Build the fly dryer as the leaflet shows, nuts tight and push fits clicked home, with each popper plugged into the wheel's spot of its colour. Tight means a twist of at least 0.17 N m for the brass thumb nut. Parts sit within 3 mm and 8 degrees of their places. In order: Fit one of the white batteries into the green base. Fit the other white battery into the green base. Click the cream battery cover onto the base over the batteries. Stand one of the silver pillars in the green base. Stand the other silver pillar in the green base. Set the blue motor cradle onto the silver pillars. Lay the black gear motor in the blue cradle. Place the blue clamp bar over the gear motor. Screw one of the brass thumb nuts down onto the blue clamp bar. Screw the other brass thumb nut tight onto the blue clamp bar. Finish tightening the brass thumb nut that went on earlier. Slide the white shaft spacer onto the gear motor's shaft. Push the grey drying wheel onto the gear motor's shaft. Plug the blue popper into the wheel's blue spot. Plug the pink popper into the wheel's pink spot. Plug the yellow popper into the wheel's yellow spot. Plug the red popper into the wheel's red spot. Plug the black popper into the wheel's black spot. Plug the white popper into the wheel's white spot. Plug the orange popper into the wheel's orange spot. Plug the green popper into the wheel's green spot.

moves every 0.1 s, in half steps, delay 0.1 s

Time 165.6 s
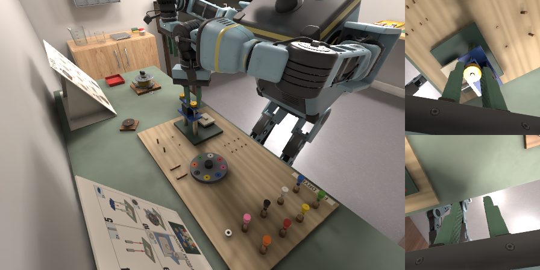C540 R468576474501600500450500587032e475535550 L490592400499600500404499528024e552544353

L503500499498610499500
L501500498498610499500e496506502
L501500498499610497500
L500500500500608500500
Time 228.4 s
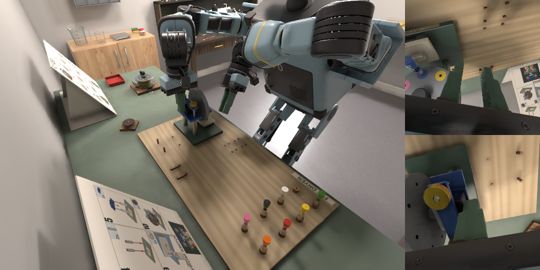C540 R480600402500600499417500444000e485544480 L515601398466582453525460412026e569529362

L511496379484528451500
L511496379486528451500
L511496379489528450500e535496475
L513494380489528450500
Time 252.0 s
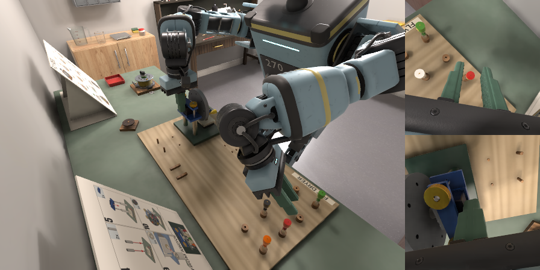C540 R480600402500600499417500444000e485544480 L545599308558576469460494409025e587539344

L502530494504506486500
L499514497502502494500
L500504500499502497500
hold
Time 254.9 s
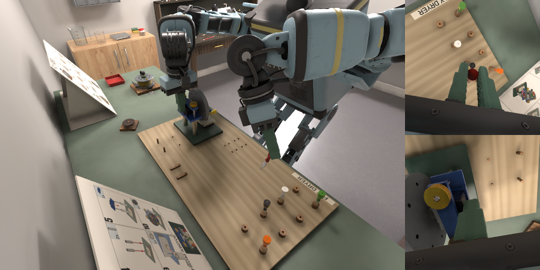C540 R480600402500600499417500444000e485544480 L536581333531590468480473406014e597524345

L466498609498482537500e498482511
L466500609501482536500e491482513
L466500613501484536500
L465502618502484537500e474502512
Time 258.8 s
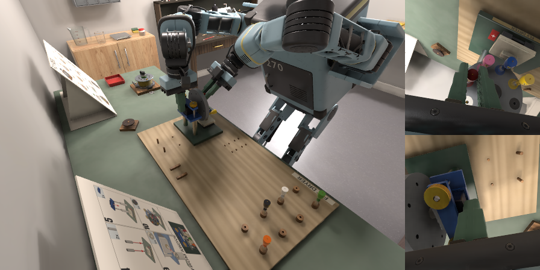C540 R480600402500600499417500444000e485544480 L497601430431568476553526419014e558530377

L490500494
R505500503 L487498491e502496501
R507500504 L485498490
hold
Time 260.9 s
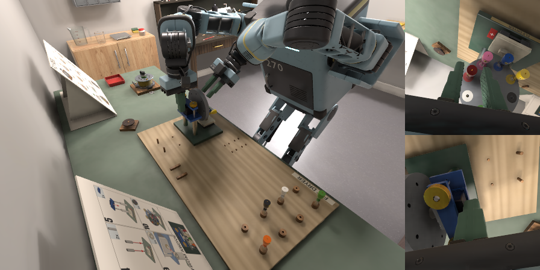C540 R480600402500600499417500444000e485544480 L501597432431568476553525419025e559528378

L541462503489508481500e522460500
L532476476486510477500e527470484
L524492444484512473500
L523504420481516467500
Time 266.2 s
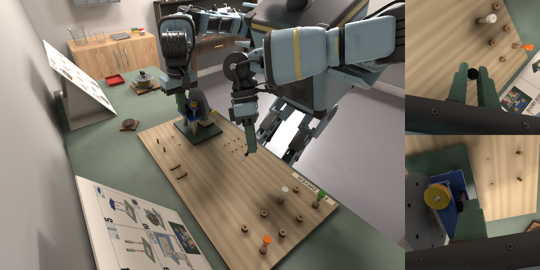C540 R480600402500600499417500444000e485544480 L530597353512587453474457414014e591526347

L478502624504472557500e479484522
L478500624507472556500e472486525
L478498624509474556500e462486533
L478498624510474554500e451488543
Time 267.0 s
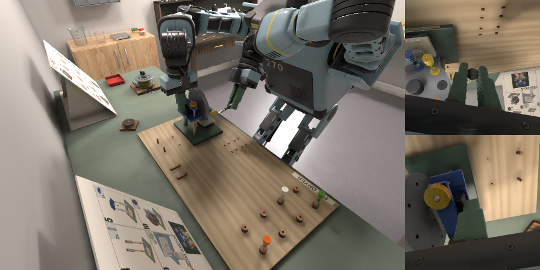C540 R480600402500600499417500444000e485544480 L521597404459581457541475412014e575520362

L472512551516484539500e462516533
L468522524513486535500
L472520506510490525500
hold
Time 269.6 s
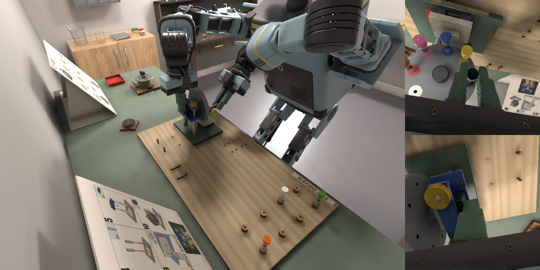C540 R480600402500600499417499444000e485544480 L509601410441571461556500417014e566527367

hold
hold
R503500502 L493498496
R500500500 L497498498
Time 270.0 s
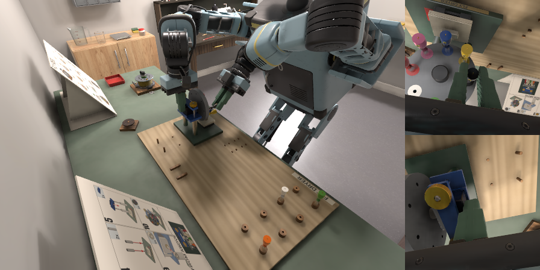C540 R480600402499600499417499444000e485544480 L508601410442571461556500417014e566526367

L502498501
L505500503
hold
hold
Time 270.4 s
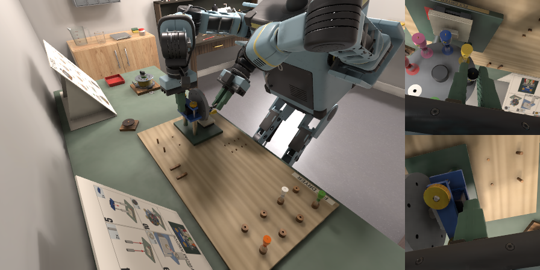C540 R480600402500600499417500444000e485544480 L508601410441570460556500417014e566526368

L505500503500500500511
hold
L503498502
hold
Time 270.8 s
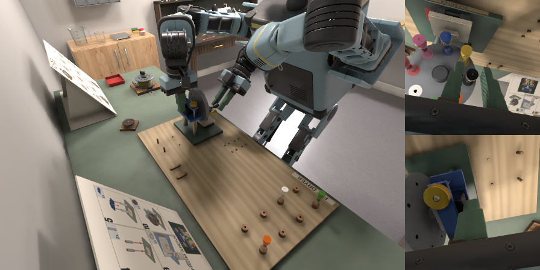C540 R480600402500600499417500444000e485544480 L509601410441570460556500417025e566526368

L503496502
L519482512501500498500
L535466523499500497500
L542458527495504490500
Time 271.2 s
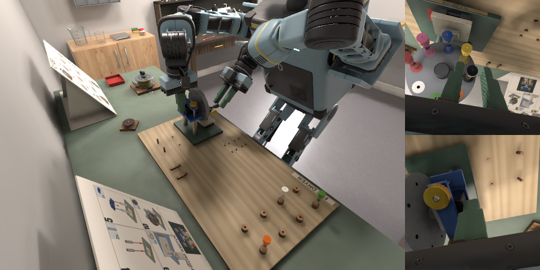C540 R480600402500600499417500444000e485544480 L512598412441570460556500417025e567525368

L539458520491508480500e516458515
L535468494489510472500
L531484463487512468500
L529500428485516460500
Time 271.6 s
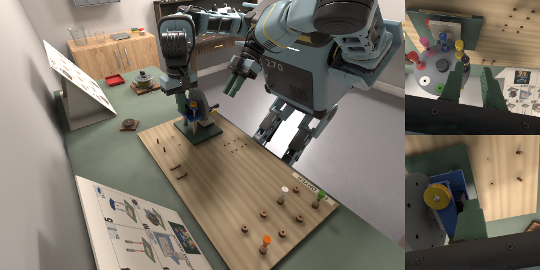C540 R480600402500600499417500444000e485544480 L520590413451576458549485414025e570517370

L534510403485522450500
L539512387486526444500e564510437
L540514381487526442500e562510444
L541512379488528440500
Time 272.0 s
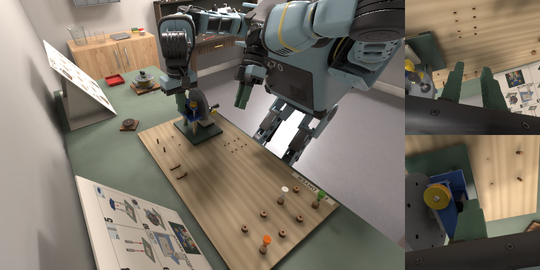C540 R480600402500600499417500444000e485544480 L528592391475586456523461411025e582518357

L540512381491530440500
L540512381496530440500
L540510381498530440500e531518474
L541510379501530439500e521516482
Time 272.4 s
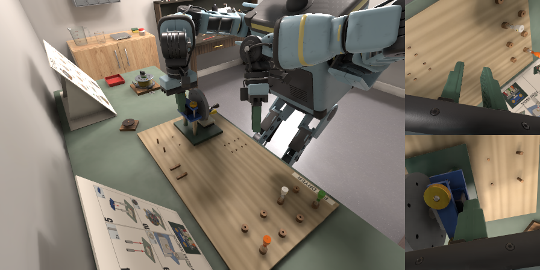C540 R480600402500600499417500444000e485544480 L537595364505589454483456412025e594523347

L540508381503528440500e514518485
L539508383504526441500e505520489
L536508392507526445500e495520492
L528512416509522453500
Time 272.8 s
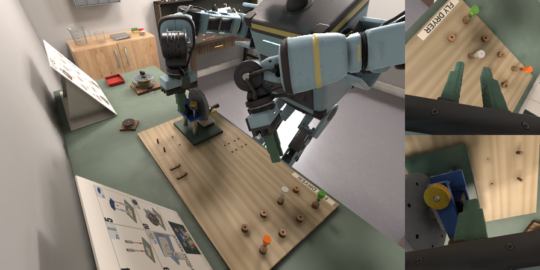C540 R480600402500600499417500444000e485544480 L546597338535582454449475418025e598527343

L521520442506516461500
L510530469506514468500
L505536489506510475500
L502524497502506485500
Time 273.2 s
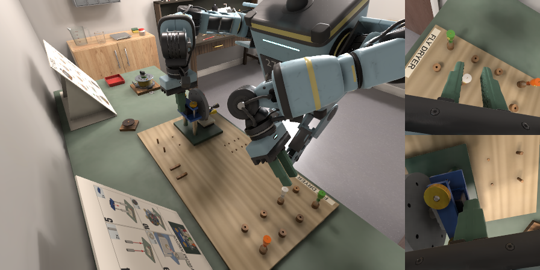C540 R480600402500600499417500444000e485544480 L550602327551573454436497424025e594532343

hold
hold
hold
L500520500
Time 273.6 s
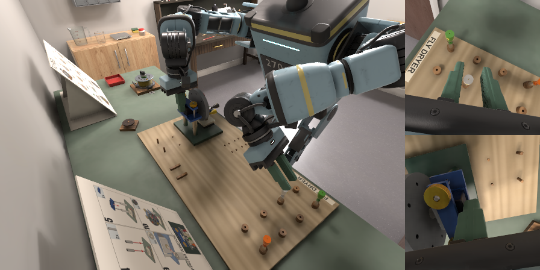C540 R480600402500600499417500444000e485544480 L550604327553571454434500425025e591535343

L500538500499500502500
L502542501e487516501
L502534501
L500518500
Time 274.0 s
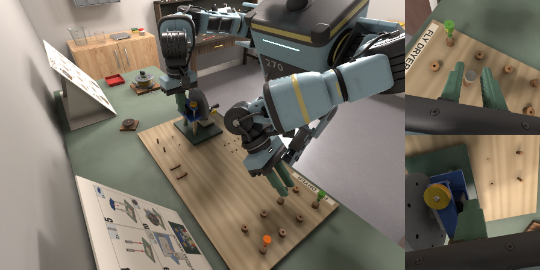C540 R480600402500600499417500444000e485544480 L550612327553571453434500425025e590538343

L500506500
hold
hold
L500500500500500500475
hold
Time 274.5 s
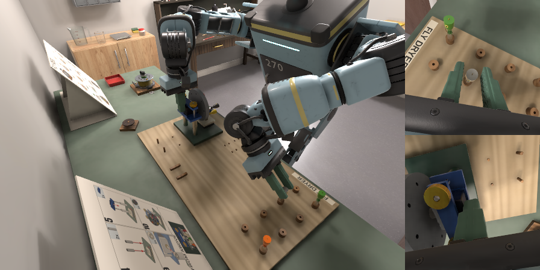C540 R480600402500600499417500444000e485544480 L550613327553571453434499425025e589539343

hold
hold
L500494500
L500470500501500503500
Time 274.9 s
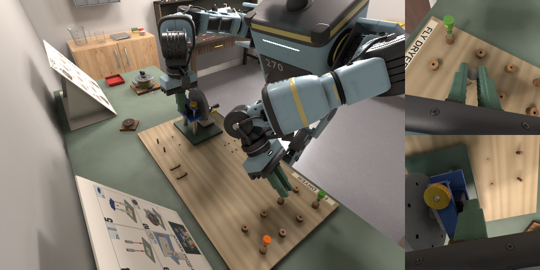C540 R480600402500600499417500444000e485544480 L550613327553571453434499425015e589539343

L499442502500498504500
L498430503496496510500
L496434507494492517500
L488452526494490525500e522468502
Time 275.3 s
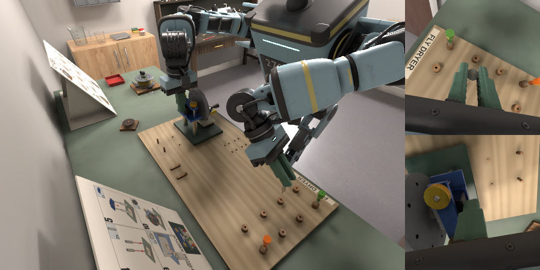C540 R480600402500600499417500444000e485544480 L549601328549573453436494424015e593533343

L480474549493488529500e510474506
L469488578491484537500e498478511
L461492598491480544500e489480514
L456494614493478548500e481480519
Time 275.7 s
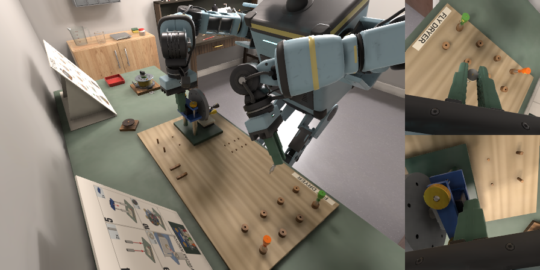C540 R480600402500600499417500444000e485544480 L544595341535581452449474418014e596527344

L452494619495476552500e477480521
L452492619497476553500e467480529
L452492619498476551500e462480533
L451492621503474552500e455482540
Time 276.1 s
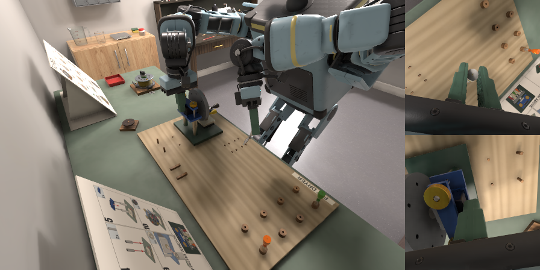C540 R480600402500600499417500444000e485544480 L534594367510588453478455413014e590523349

L451490621504474553500e454480546
L452490619504476553500e449480553
L451490621507476552500e447482561
L450488622512474552500e447482568
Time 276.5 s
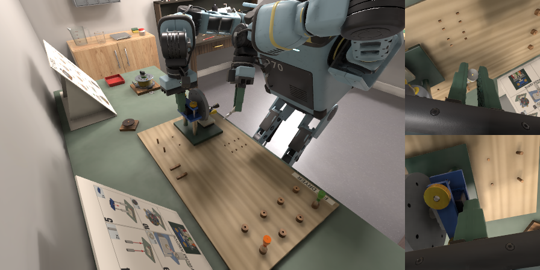C540 R480600402500600499417500444000e485544480 L523592394483587454513456411014e579518360

L451488621514476552500
L453488617514478552500
L456492610515478547500e453496581
L458498587515482540500e462500571
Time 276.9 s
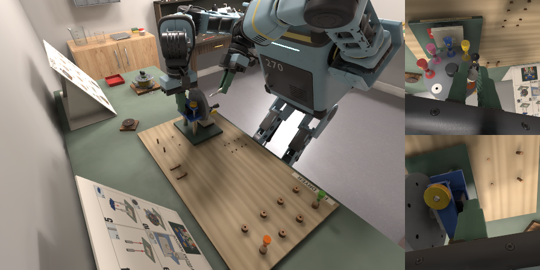C540 R480600402500600499417500444000e485544480 L513589420459580457543476413014e567515376

L462504559513486535500
L463514524512490529500
L466522497511492524500
L479516492506496513500
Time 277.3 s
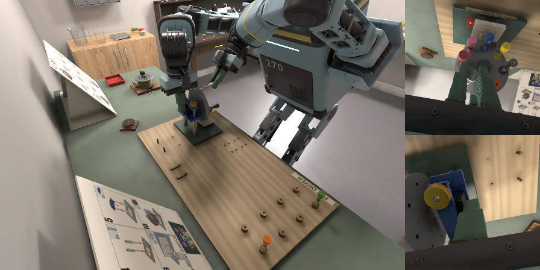C540 R480600402500600499417500444000e485544480 L504591431444572460555496417014e560517387

hold
hold
hold
L498502496
L493504493499500502500
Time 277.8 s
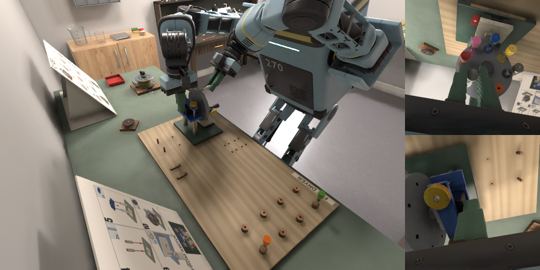C540 R480600402500600499417500444000e485544480 L503593430442571460556500417014e560519387

L490502494
L492500495
L495500497
L495500497
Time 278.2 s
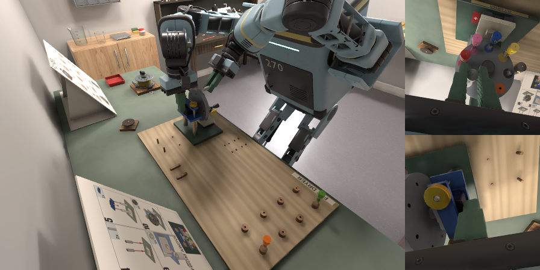C540 R480600402500600499417500444000e485544480 L501593428441570460556500417014e559520386

L493500496
L492500495
hold
hold
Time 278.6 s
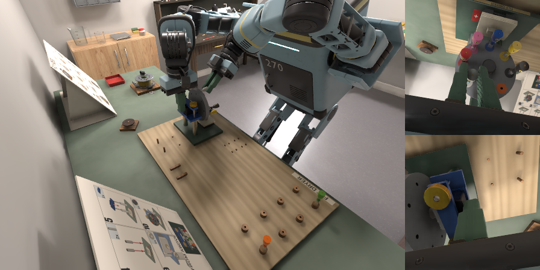C540 R480600402500600499417500444000e485544480 L500593427441570460556500417014e559520385

hold
L497498498
R502500501 L492498495
L488500492
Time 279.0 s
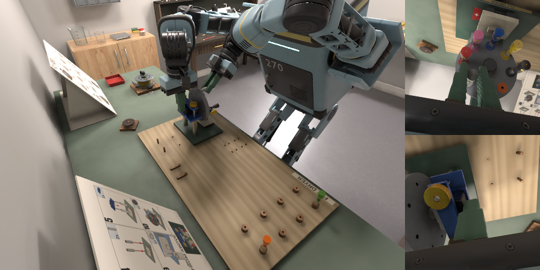C540 R480600402500600499417500444000e485544480 L499593427441570460556500417014e559520385

R503500502 L488500492e501498498
R505500503 L488500490e503496499
R507500504 L486500489
hold
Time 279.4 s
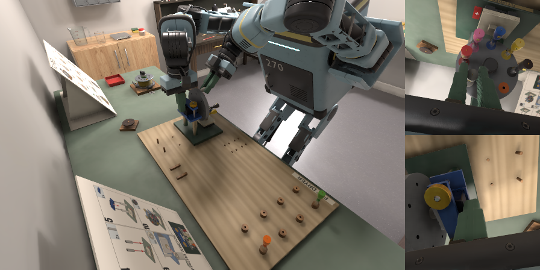C540 R480600402500600499417499444000e485544480 L498593426442571461556500417015e560520385

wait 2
R503500502 L492500495
R500500500 L497500498
L500500500
L505500503
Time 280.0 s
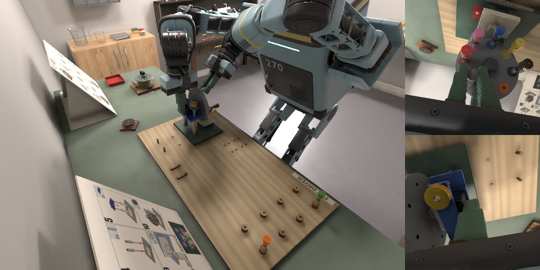C540 R480600402500600499417499444000e485544480 L498593426441571460556500417014e560520385

hold
hold
L505500503500500500511
hold
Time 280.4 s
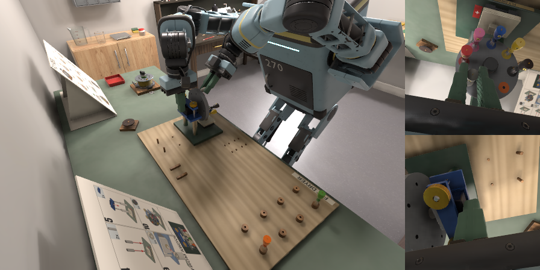C540 R480600402500600499417500444000e485544480 L498593426441570460556500417014e559520385

hold
hold
L512490508501500498500
L529472521
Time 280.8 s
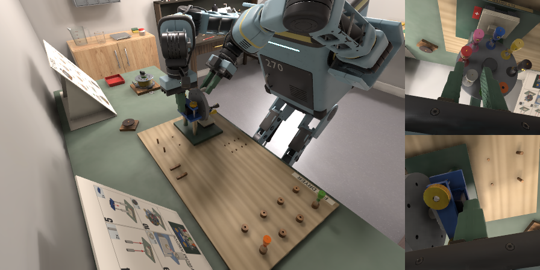C540 R480600402500600499417500444000e485545480 L499593427441570460556500417025e560520386

L540456526498502496500
L543452522494506487500e512482500
L535462501493506481500e509498482
L524480473492508479500
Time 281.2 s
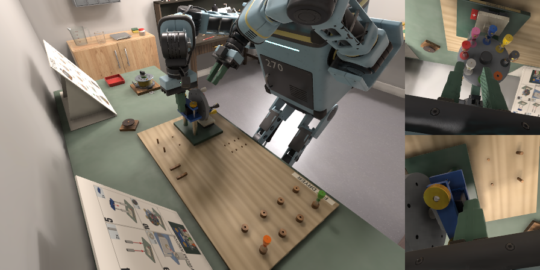C540 R480600402500600499417500444000e485544480 L506585432444572460554496416025e562515386

L519496441490510475500
L517506414489512469500
L517512395488514464500
L519516381487518461500e547512426
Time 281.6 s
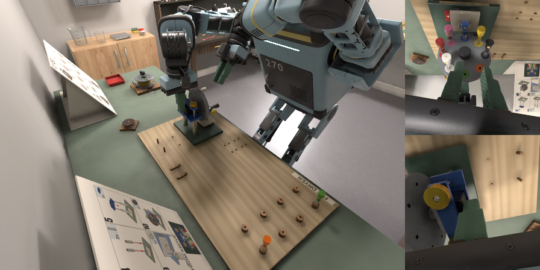C540 R480600402500600499417500444000e485544480 L511583420455579458545480413025e567516375

L521516378488520459500e551514431
L522516376489520457500e549518439
L521518378491518459500e544520445
L521516378491520459500e539520454
